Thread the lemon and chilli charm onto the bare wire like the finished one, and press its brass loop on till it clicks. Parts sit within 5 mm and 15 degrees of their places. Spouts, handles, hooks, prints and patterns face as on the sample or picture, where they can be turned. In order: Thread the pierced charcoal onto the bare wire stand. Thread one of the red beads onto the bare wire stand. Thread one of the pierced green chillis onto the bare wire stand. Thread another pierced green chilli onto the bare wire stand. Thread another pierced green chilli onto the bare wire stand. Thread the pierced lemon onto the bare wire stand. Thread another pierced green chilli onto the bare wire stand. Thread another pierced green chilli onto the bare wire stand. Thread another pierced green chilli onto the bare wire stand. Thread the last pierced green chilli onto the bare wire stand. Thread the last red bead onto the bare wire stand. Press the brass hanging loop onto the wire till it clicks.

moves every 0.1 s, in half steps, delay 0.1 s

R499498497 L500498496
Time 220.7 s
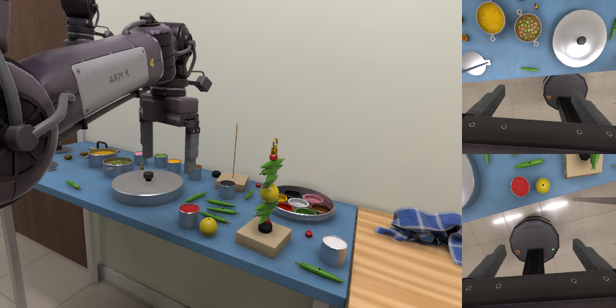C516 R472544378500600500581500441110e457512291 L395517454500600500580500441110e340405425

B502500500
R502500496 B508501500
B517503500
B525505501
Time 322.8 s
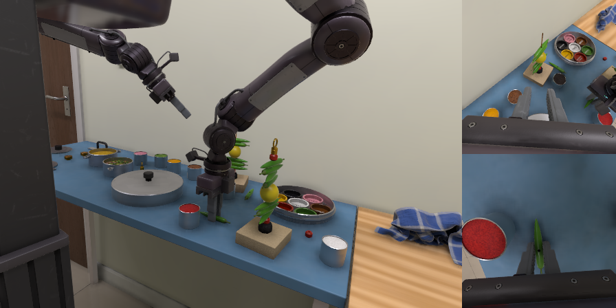C516 R495592415500600500550500587013e544478377 L468533466567572517524501403025e346468466

R502454501e514478503
R504432514500498500500e518466510
R508418527500496500500
R514418546500492500500
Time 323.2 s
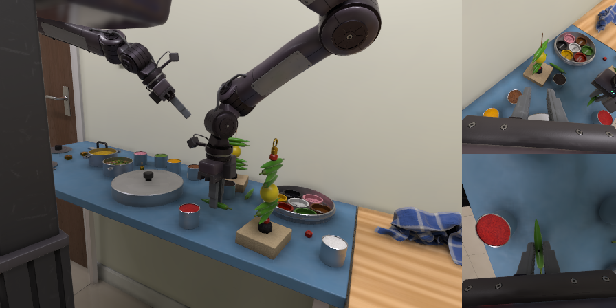C516 R496581417500600500549500587013e547474377 L468533466567572517524501403025e346468466

R516428559500488500500
R519438570500486500500
R524446577498484499500
R524450581498484499500
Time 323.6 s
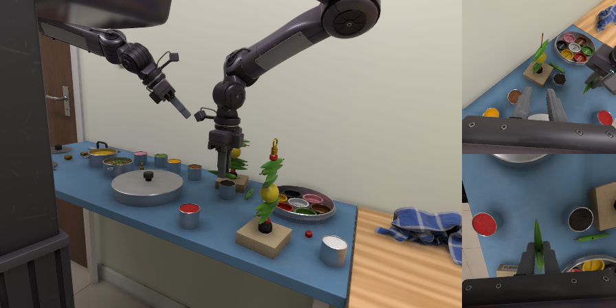C516 R500566431500600500541500591013e549466383 L468533466567572517524501403025e346468466

R522448580500484500500e486466551
R518442576500484500500e487460548
R511434568501484498500e485460544
R498422549503486499500e489438542
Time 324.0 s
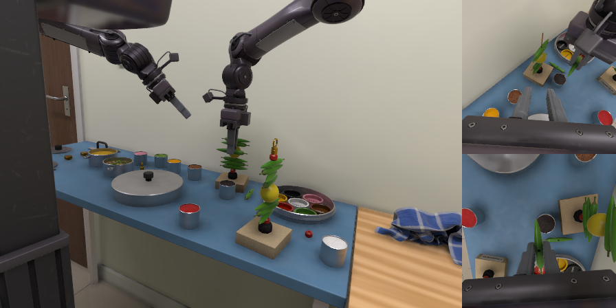C516 R504553449500600499529501596013e546458394 L468533466567572517524500403025e346468466

R487412536502490501500e489412542
R488414534500494500500e482410541
R494426540e475420537
R506454551e469444536
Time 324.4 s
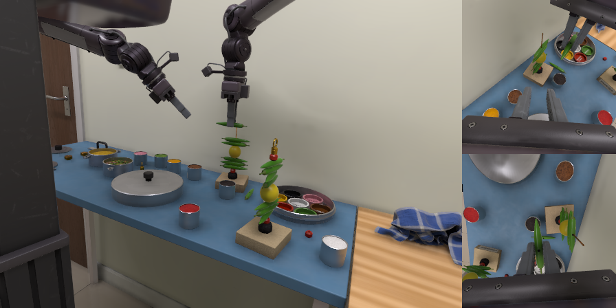C516 R502535459500600500522500597013e543441402 L468533466567572517524500403025e346468466

R518480558e468476533
R522496546
R519502531
R509502512
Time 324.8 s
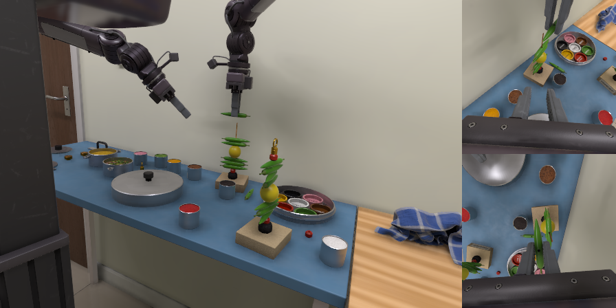C516 R506531470500600500522500597013e537434409 L468533466567572517524500403025e346468466

hold
hold
R499498497
hold
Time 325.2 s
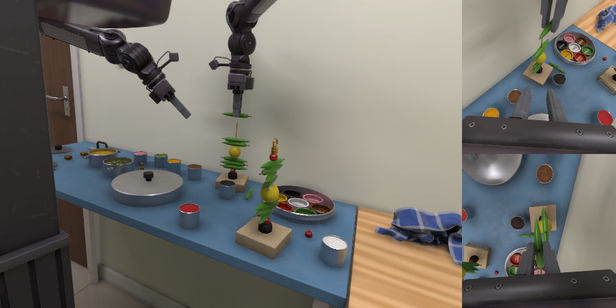C516 R506531471500600500522500597013e536434410 L468533466567572517524501403025e346468466

R502502501
R503506504
R503506504
R503506504
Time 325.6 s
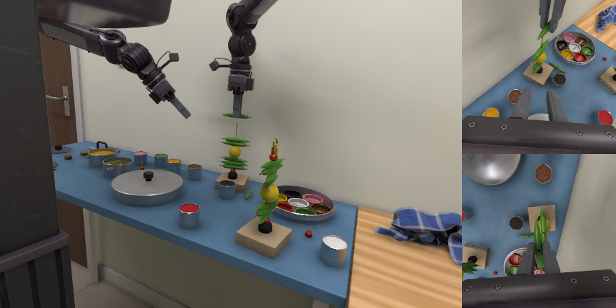C516 R507532473500600500522500597013e536435410 L468533466567572517524500403025e346468466

R501506503
R503506504
R503506504
R503506504
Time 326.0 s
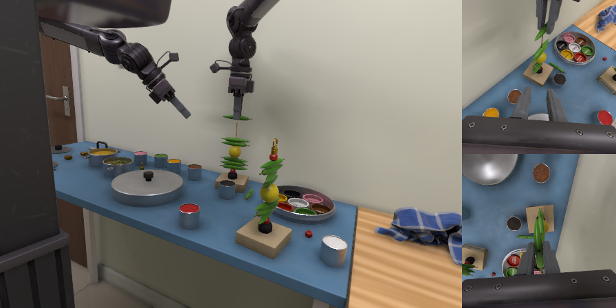C516 R507534474500600500522500597013e535436411 L468533466567572517524500403025e346468466

R503506504
R502506501
R501508498
R500510496
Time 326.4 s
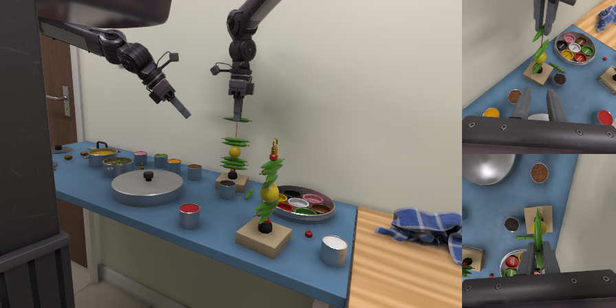C516 R507536475500600500522500597013e533437412 L468533466567572517524500403025e346468466

R500510496
R502508496
R499504497
R499502497
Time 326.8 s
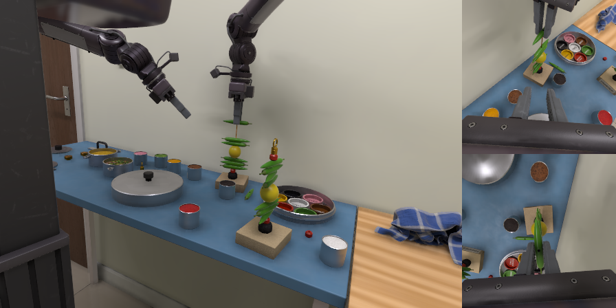C516 R507538475500600500522500597013e533438412 L468533466567572517524500403025e346468466

hold
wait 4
R502496496
hold
hold
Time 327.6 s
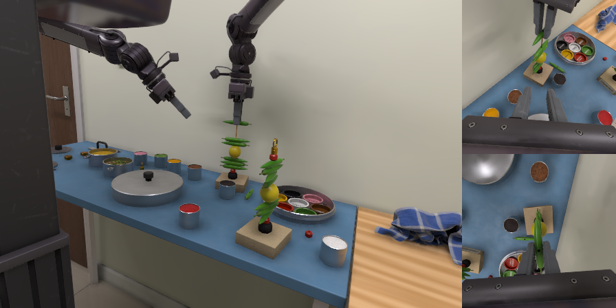C516 R507538475500600500522500597013e533439412 L468533466567572517524500403025e346468466

hold
R500514496
R500530496
R500542496
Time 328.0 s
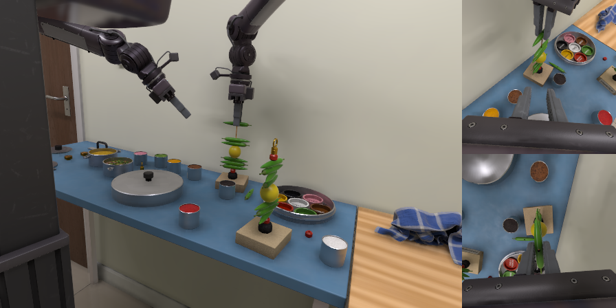C516 R507540475500600500522500597013e533439413 L468533466567572517524501403025e346468466

R499544497
R499534497
R500522496
R502510496
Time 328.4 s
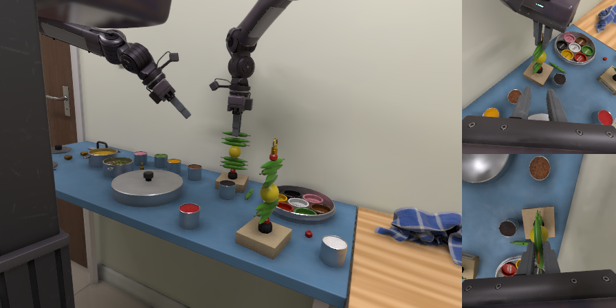C516 R507548475500600500522500597013e531444414 L468533466567572517524500403025e346468466

hold
R500500496
hold
hold
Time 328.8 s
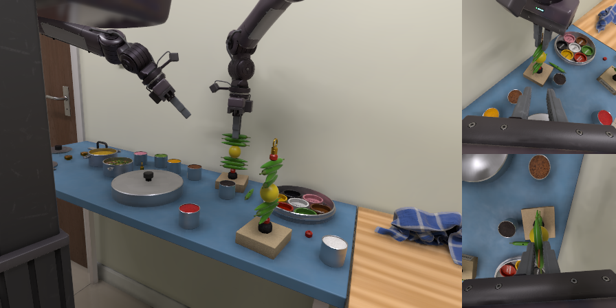C516 R507549475500600500522500597013e531445414 L468533466567572517524500403025e346468466

hold
R499498497500500500540
R499498497500500500540
R499498497500500500540
R500498496500500500540
R500500496500500500540
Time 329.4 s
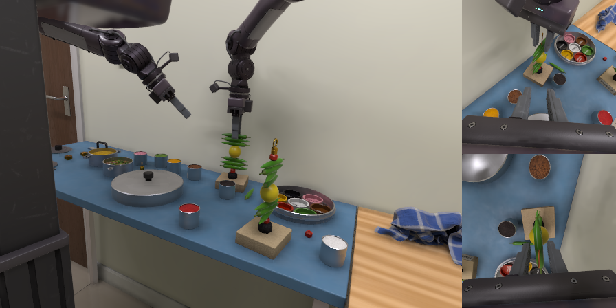C516 R507549475500600500522500597034e531445414 L468533466567572517524500403025e346468466

R501500498500500500540
R501498498500500500540
R500498496500500500540
R500498496502500501540
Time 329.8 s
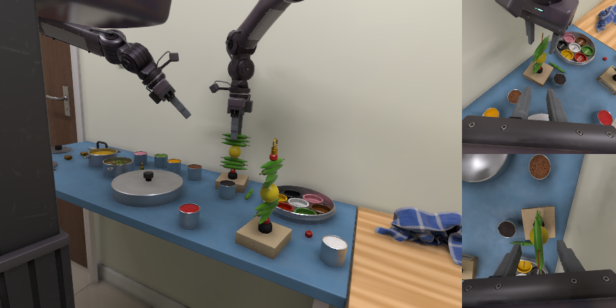C516 R507549475500600499522500597065e530445414 L468533466567572517524500403025e346468466

R500498496502500501536
hold
R501498498
hold
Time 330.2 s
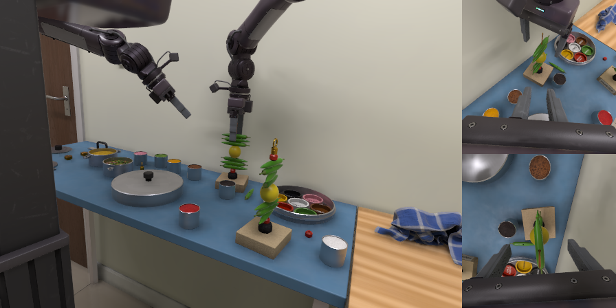C516 R507549475500600500522500597095e531445413 L468533466567572517524501403025e346468466

hold
hold
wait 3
R508490493
R525476488
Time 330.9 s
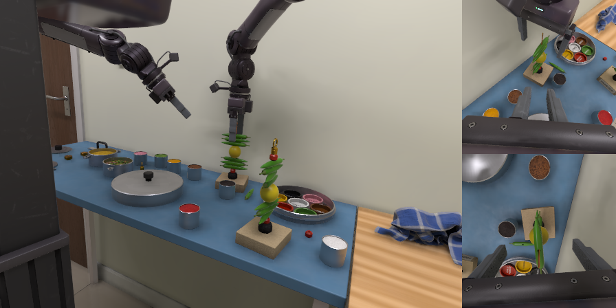C516 R507549475500600500522500597109e531445414 L468533466567572517524500403025e346468466

R544478478
R556496460501502503500e541488467
R551526448502504505500e542504461
R531560448501506510500
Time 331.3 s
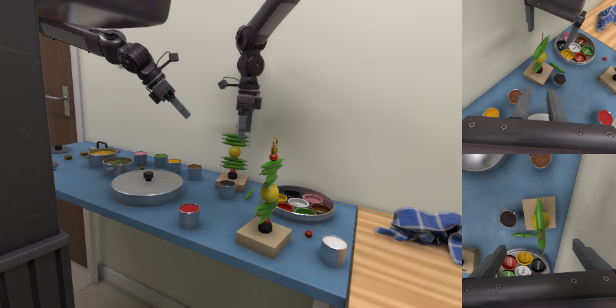C516 R516546471499600500523500597109e538442408 L468533466567572517524500403025e346468466

R513582452502508513500
R505588457504510514500
R502584462504510514500
R503574470505508512500
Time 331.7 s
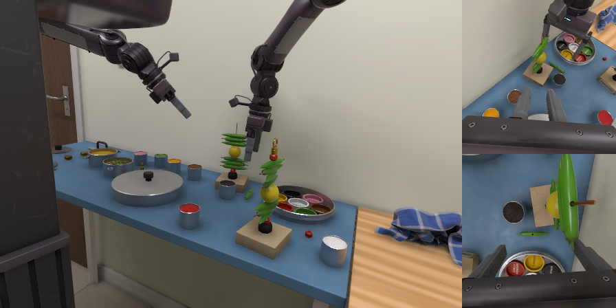C516 R520563461491600502529500596109e544451400 L469533466567572517524501403025e346468466

R502560480505506507500
R500544488503504504500
R498526495501502503500
R499510497
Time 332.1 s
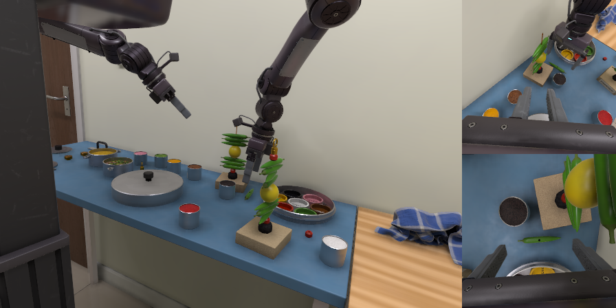C516 R521577456484599505533500594109e544460396 L469533466567572517524501403025e346468466

hold
hold
R501516498
R501536498
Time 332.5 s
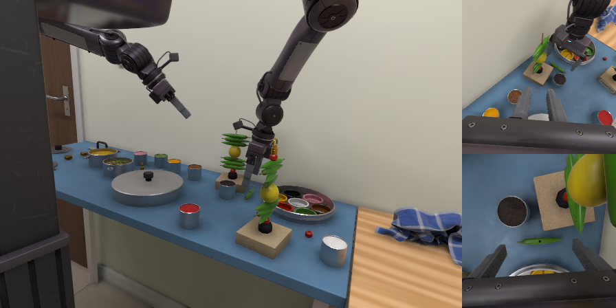C516 R521579456484599505534500594109e543461396 L468533466567572517524500403025e346468466

R499546497e473526517
R499546497
R499538497
R499526497
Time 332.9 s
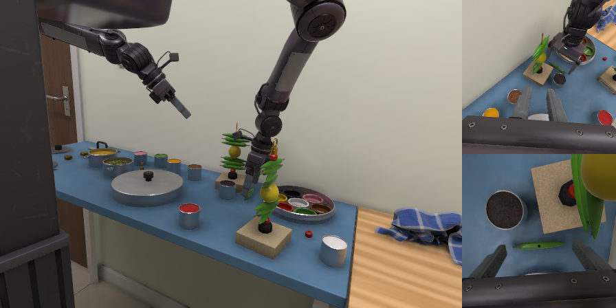C516 R521587456484599505534500594109e538467399 L468533466567572517524501403025e346468466

R500512496
hold
R501500498
hold
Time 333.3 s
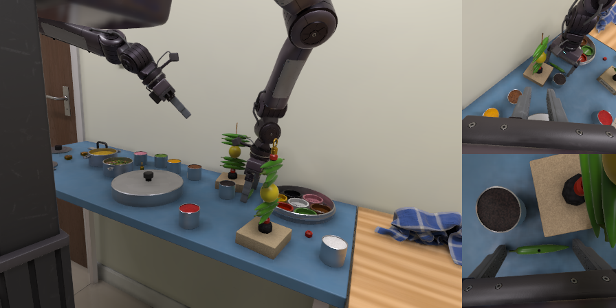C516 R521592456484599505534500594109e536470399 L468533466567572517524500403025e346468466

R499498497
R500498496500500500484
hold
hold
R499498497
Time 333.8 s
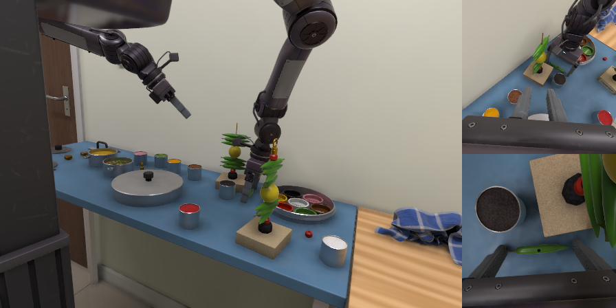C516 R521592456484599505534500594109e536470399 L468533466567572517524500403025e346468466

hold
hold
hold
hold
R501476498
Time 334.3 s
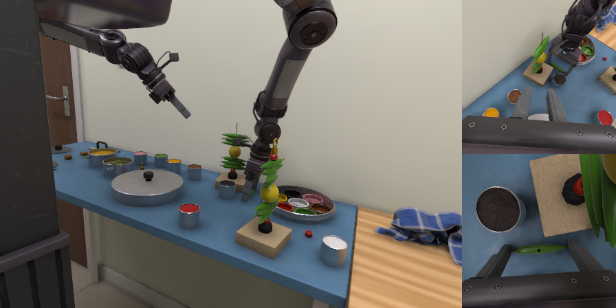C516 R521592456484599505534500594094e536470399 L468533466567572517524500403025e346468466

R501450498500502500500
R501436498500508500500
R499432497502516501500
R501442498500526500500
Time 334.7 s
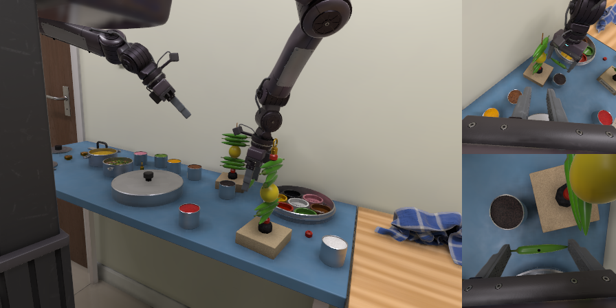C516 R521581457484599506538500593094e541464397 L468533466567572517524500403025e346468466

R501456498500532500500
R498464499500534500500e515486485
R500466500500534500500e513486489
R499468502500534500500
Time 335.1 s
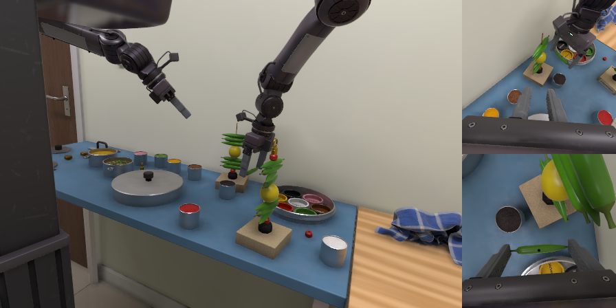C516 R521572457486599510557500582094e547459392 L468533466567572517524501403025e346468466

R500470500500536500500
R500470500500536500500
R499472502500534500500
R499472502500534500500
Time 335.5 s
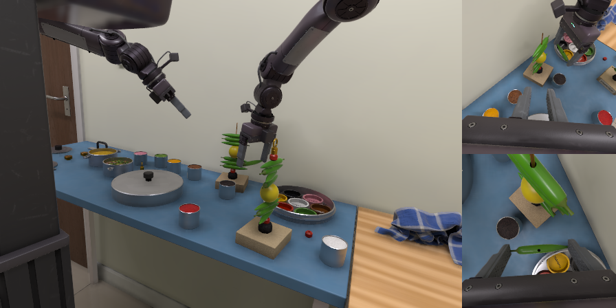C516 R521566458489599513577500564094e550458388 L468533466567572517524501403025e346468466

R497472501500534500500
R497472501500534500500
R499474502500536500500
R498472504502536501500
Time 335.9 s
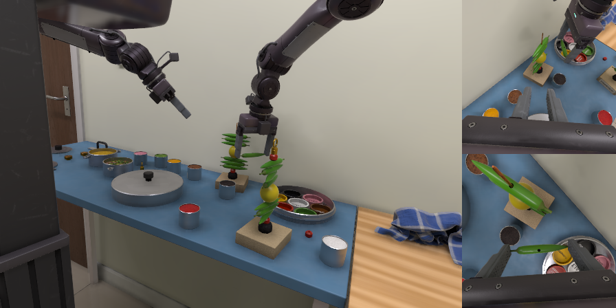C516 R521559459494599516592500538094e551458386 L468533466567572517524501403025e346468466

R496472503500534500500e501492503
R496472503500534500500e498494508
R495470504500534500500e498494508
R495468504500534500500
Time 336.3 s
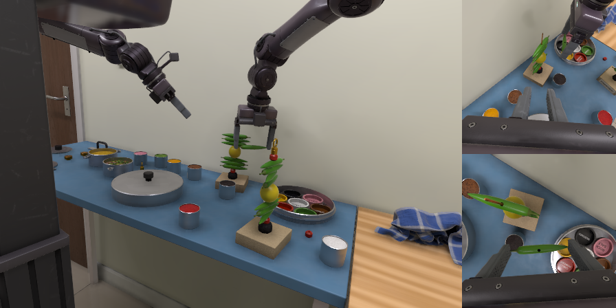C516 R520553460498598517599500515094e551457385 L469533466567572517524501403025e346468466

R494466506500534500500
R493464508500536500500
R490458510500534500500
R481442522500522500500
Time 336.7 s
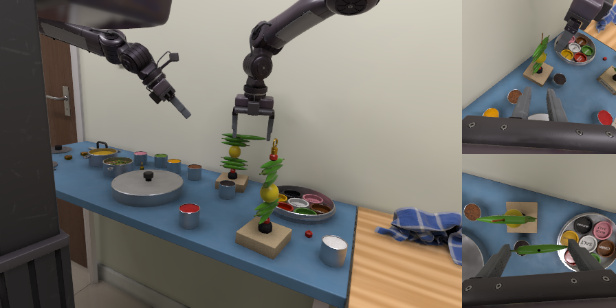C516 R519545462503598517599500484094e551456387 L468533466567572517524501403025e346468466

R470430534e484460546
R463440543500502500500e475448559
R461462547e466450561
R466484541e467470548
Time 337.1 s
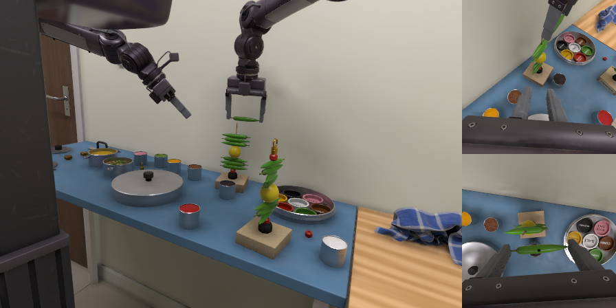C516 R512532470504598517597500478094e547448396 L468533466567572517524501403025e346468466

R476496528
R489500512
hold
hold
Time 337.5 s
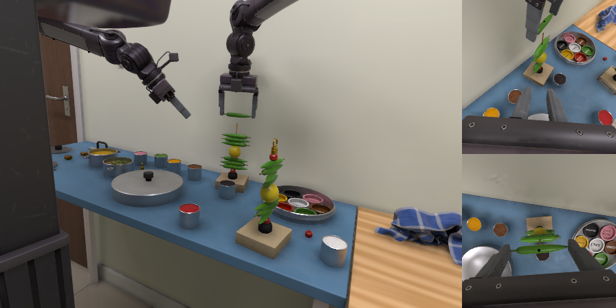C516 R507532476504599516597500478094e542445404 L468533466567572517524500403025e346468466

hold
R499500497
R499504497
R499508497
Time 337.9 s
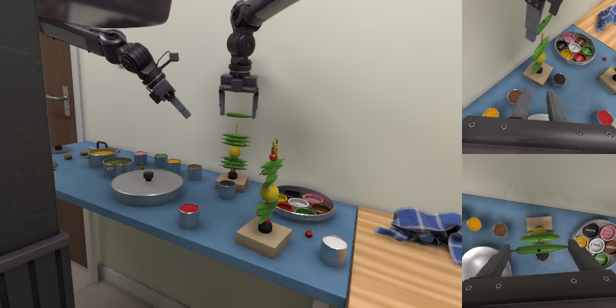C516 R508532476504599517597500478094e542445403 L468533466567572517524500403025e346468466

R500510496
R501510494
R503510495
R502510496
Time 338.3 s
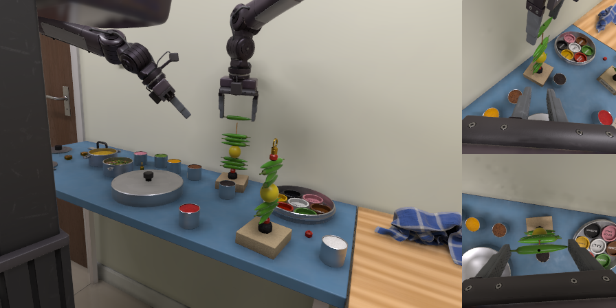C516 R508534476504599517597500478094e542446403 L468533466567572517524500403025e346468466

R499508497
R499508497
R500510496
R500510496
